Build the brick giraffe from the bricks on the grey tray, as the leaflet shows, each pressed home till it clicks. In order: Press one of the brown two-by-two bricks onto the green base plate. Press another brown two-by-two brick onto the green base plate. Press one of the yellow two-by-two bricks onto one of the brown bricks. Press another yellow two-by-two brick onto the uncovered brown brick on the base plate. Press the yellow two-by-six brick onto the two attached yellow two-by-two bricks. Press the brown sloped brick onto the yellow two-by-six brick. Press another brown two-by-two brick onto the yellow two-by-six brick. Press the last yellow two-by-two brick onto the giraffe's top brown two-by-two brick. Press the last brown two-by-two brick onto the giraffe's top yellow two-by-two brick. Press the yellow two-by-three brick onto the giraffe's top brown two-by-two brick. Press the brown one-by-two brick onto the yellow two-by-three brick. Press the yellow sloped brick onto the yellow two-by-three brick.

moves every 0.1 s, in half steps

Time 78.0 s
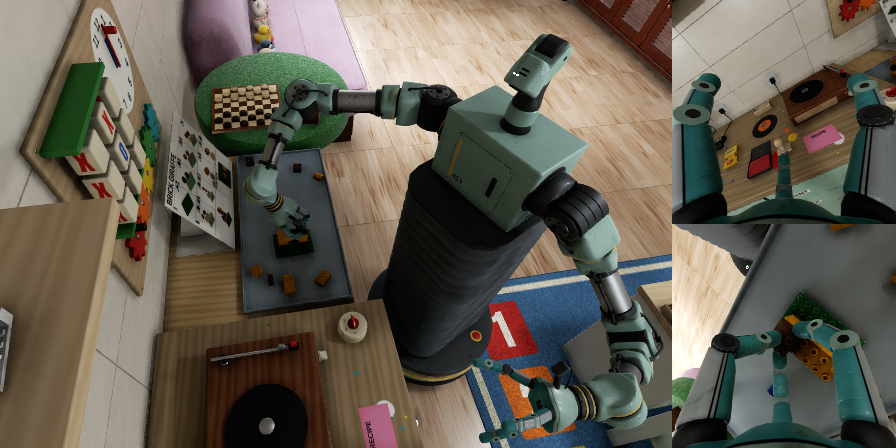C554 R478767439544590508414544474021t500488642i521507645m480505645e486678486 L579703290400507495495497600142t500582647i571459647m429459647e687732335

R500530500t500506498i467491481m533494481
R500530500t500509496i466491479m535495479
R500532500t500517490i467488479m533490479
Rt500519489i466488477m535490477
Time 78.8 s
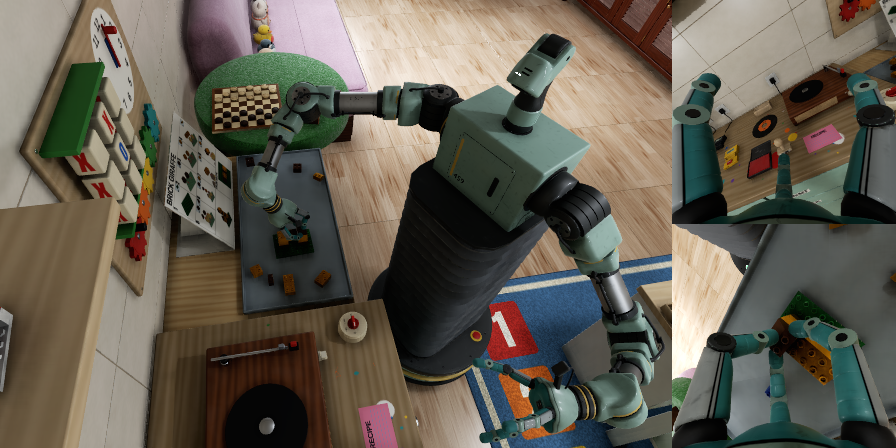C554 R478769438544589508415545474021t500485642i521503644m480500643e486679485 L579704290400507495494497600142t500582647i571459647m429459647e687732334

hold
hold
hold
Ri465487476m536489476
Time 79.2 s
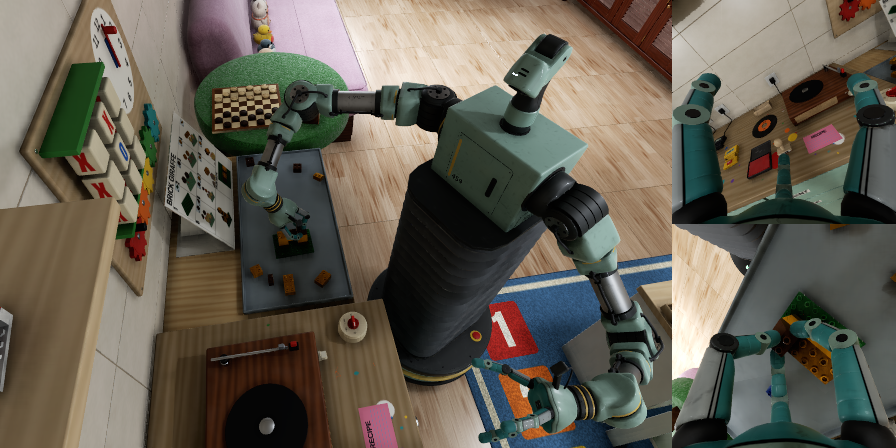C554 R478768438544590508414544474020t500487642i521505644m480502644e486678486 L578703290400507495495497600142t500582647i571459647m429459647e687732334

hold
R504500501t500513493i472488483m528489483
R504496501t500504498i489496496m511496496
R504492501t500499500i501500500m499500500
R504488501t500498500i501501500m499501500
R504482501t500497500i502501500m498502500
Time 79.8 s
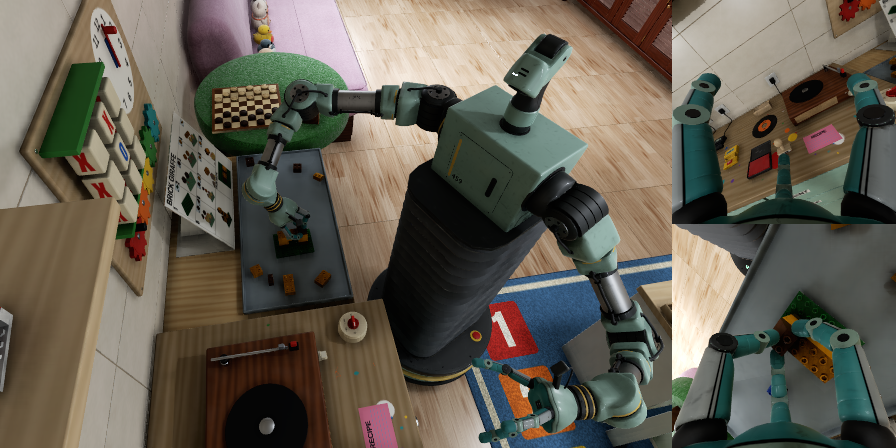C554 R478768439544590508414544474024t500485642i523506645m478503645e486678487 L578703290400507495495497600142t500582647i571459647m429459647e687732335

R504474501t500496500i502502499m498502499
R504468501t500487502i507508500m491509500
R504460501t500486503i507510501m493512501
R504456505t500488504i504508502
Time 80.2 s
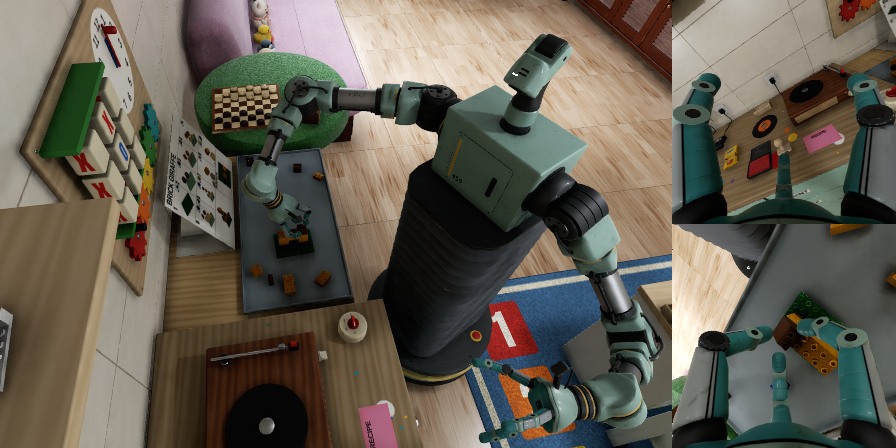C554 R478763439544590508414544474041t500474644i528512645m472510645e486675488 L578703290400507495495497600142t500582647i571459647m429459647e687732335

R502456528501494498500t500493502m498506501
R499462556502488497500t500496501i500502500m500503501
R498472582503476492500i500501500m500502501
R496480598505464489500
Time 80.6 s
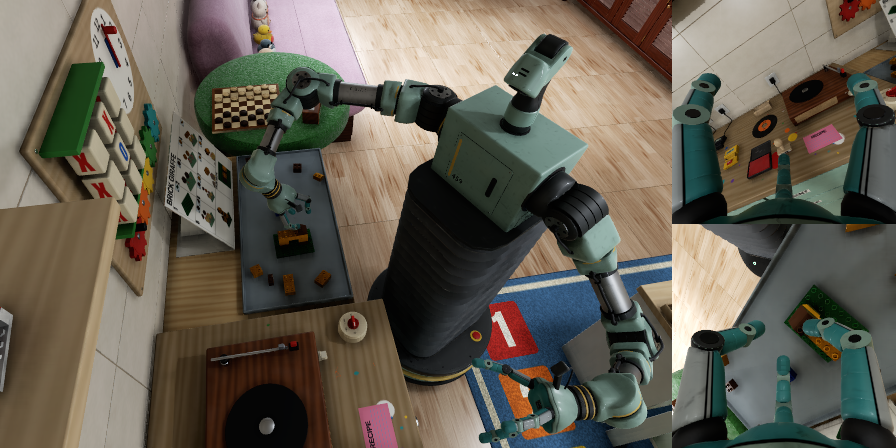C554 R478758444544589510416545471050t500467646i529516647m470516646e487672493 L578703290400507495495497600142t500582647i571459647m429459647e687732335

R493488601508456486500
R495492600509454487500
R495496595512452487500e497508493
R498498592512452487500
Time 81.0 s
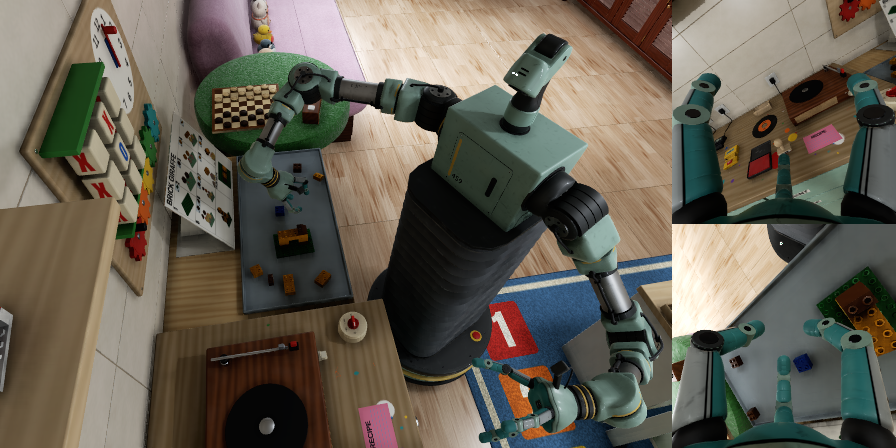C554 R476756462546585525429552453051t500467646i530516647m470517647e488672498 L578703290400507495495497600142t500582647i571459647m429459647e687732335

R496502591514452488500
R497504589513452489500
R497506589514452491500
R498508588514450491500
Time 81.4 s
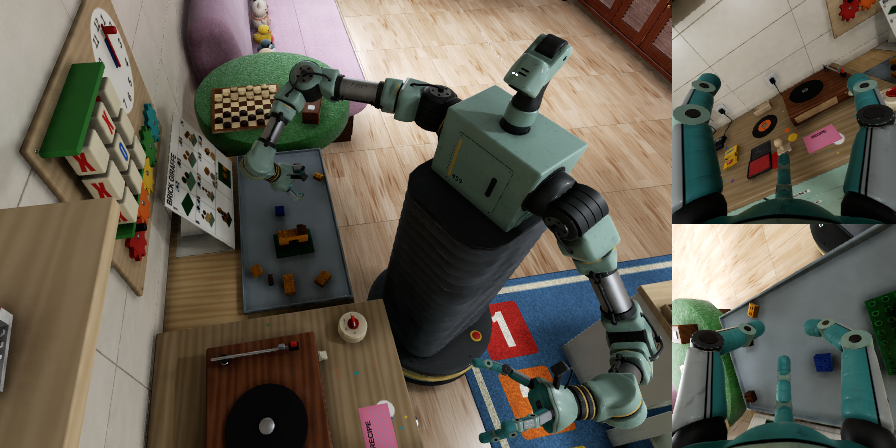C554 R475756476543580542447560440051t500467646i530516647m470517647e489672500 L578703290400507495495497600142t500582647i571459647m429459647e687732335

R498510585516450492500
R498512585515452493500
R498514585516452494500
R500518586516452494500
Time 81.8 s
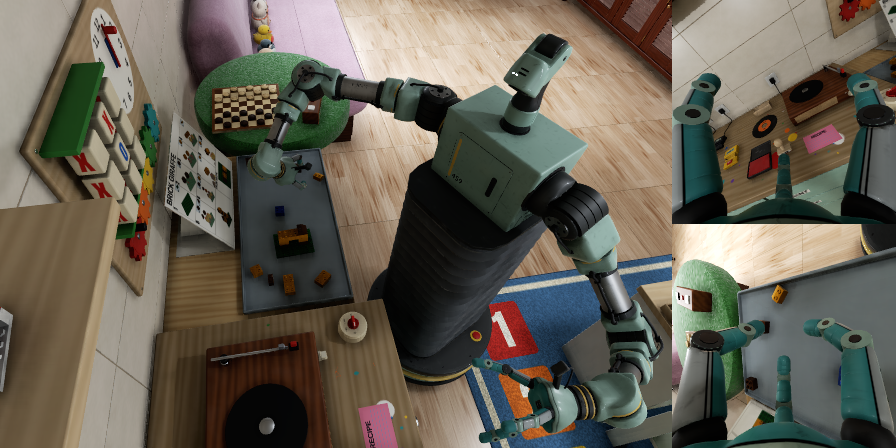C554 R474758489534575557464566434051t500467646i530516647m470517647e491674504 L578703290400507495495497600142t500582647i571459647m429459647e687732335

R500520586516452494500
R500524586517452497500
R500530586516452499500
R498536588516452499500
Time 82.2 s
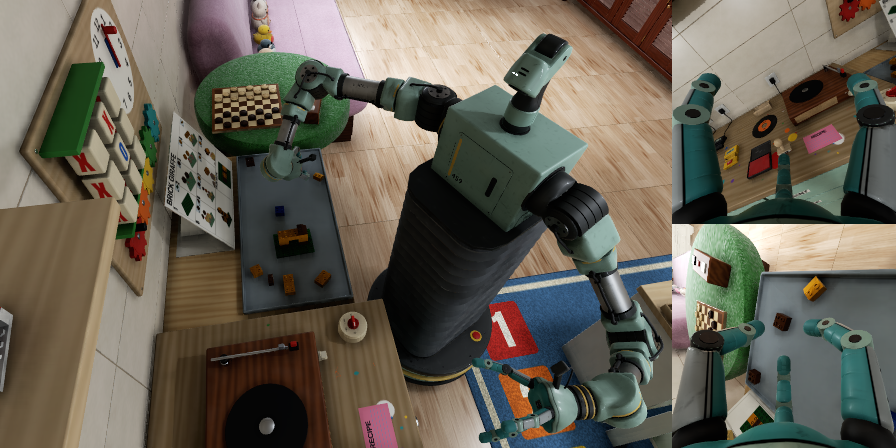C554 R473762504517568571486573433051t500467646i530516647m470517647e493677510 L578703290400507495495497600142t500582647i571459647m429459647e687732335

R501542584514456501500
R501548577514460501500
R501546560509472501500
R501540543506482502500
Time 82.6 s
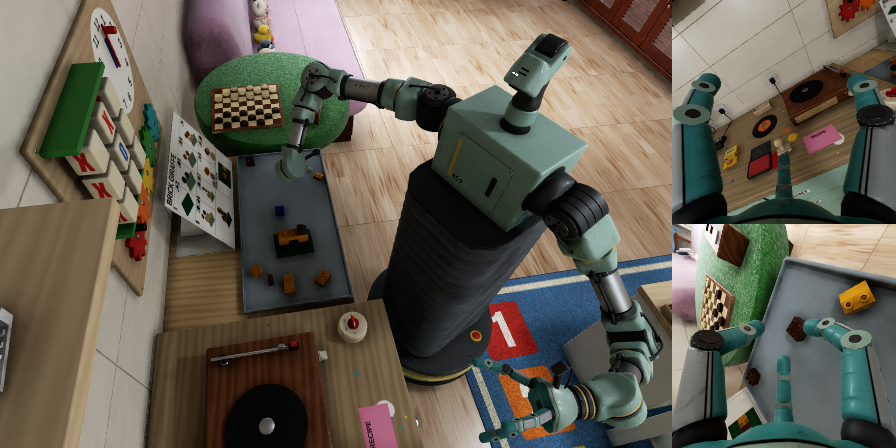C554 R472768516502563578499578437051t500467646i530516647m470517647e497682516 L578703291400507495495497600142t500582647i571459647m429459647e687732335

R502526524
hold
R505504504
hold
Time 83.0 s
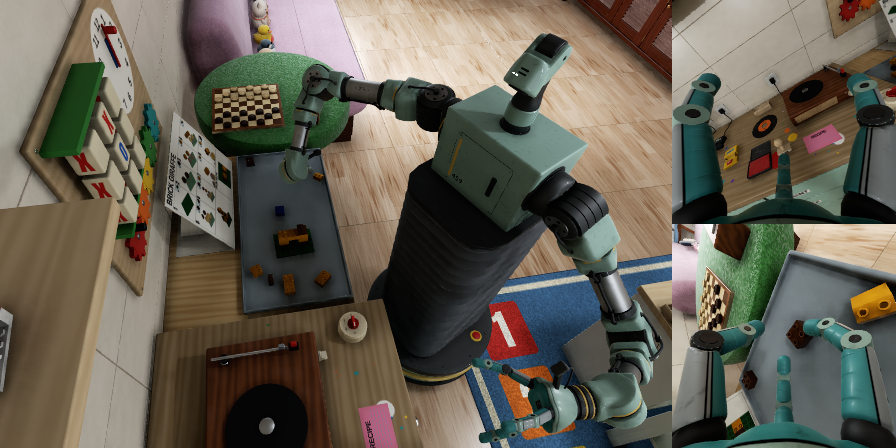C554 R471773520498561579502579439051t500467646i530516647m470517647e498684517 L578703290400507495495497600142t500582647i571459647m429459647e687732334

hold
hold
R502508504
R501520508
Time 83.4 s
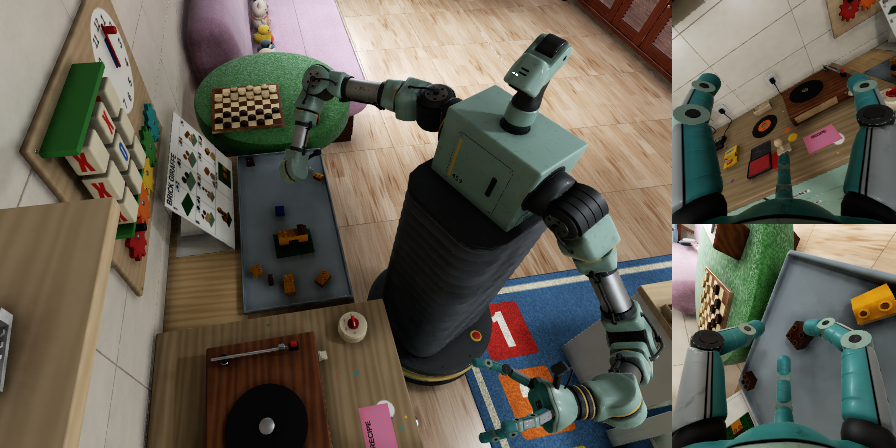C554 R471774521497562579502579439051t500467646i530516647m470517647e498684517 L578703290400507495495497600142t500582647i571459647m429459647e687732334

R501532513
R501536516
R504534515
R503526512
